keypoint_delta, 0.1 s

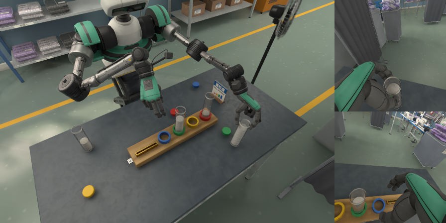R -24 554 506, 29 96 2, 5 1 -100, 61, tips 15 9 125, 24 84 125, 6 85 126, -10 41 64, -22 39 58. L 327 620 468, -16 89 -43, -93 1 37, 37, tips 15 -20 124, 24 -73 126, 6 -72 125, -10 -40 60, -21 -39 55. Base. Camera 786, 0 75 66, 100 0 0

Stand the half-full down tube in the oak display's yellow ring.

R444498493505501500491501491t500500500i500500500m500500500r500500502l501499501 L457488495515499492488499505t501484497i499508499m500507498r500500498l500500498 B500500500
